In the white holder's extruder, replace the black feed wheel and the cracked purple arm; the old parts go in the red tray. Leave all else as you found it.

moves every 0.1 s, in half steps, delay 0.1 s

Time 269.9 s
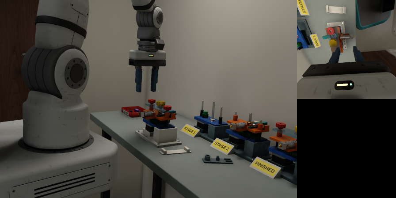C512 R497546508501600500411501454042e465426449

R406544479
R416558483
R428570488
R438572490
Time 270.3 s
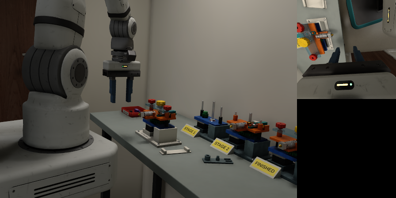C512 R478557504501600500411500454042e459425449

R451564492
R462548495
R480526497
R493508498
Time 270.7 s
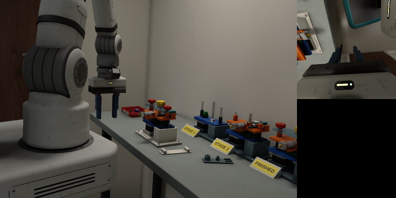C512 R469569503500600500411500453042e459428460

hold
R501500501
R500502500
R497516500
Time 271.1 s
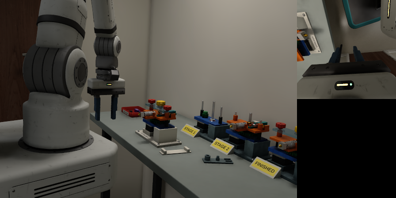C512 R468569503500600500411500454042e459428461

R493530501
R490542501
R490546498
R490544498
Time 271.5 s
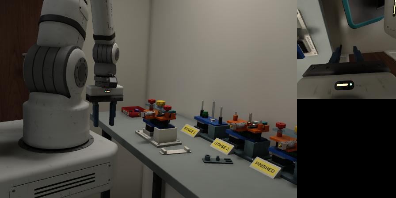C512 R467576503500600500411500453042e460431467

R492538500
R494522500
hold
hold
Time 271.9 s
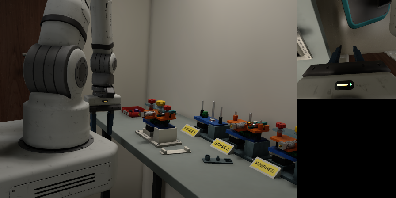C512 R465583503500600500411500454042e461435476

hold
R495480510
R491458520
R485436528
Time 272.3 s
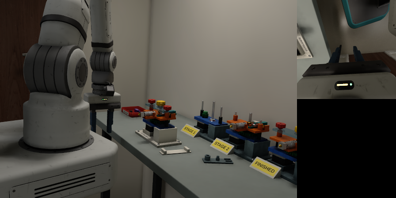C512 R465580504500600500411500454042e460435474

R483426535
R484432532
R485448525
R492472515
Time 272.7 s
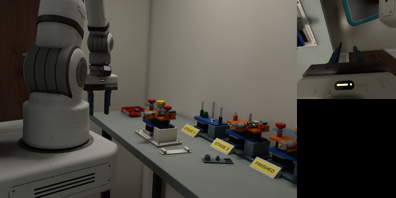C512 R461566510500600500411500454042e456429463

R498490504
hold
hold
hold
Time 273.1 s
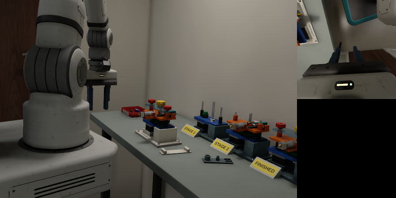C512 R461564511500600500411500454042e455428460

hold
hold
hold
hold
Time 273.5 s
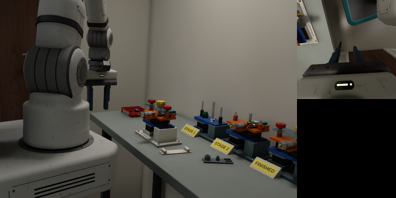C512 R461564511500600500411500454042e455428460

hold
hold
hold
hold
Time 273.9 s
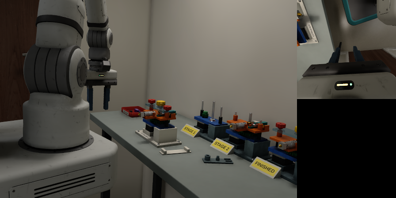C512 R461564511500600500411500454042e455428460

done
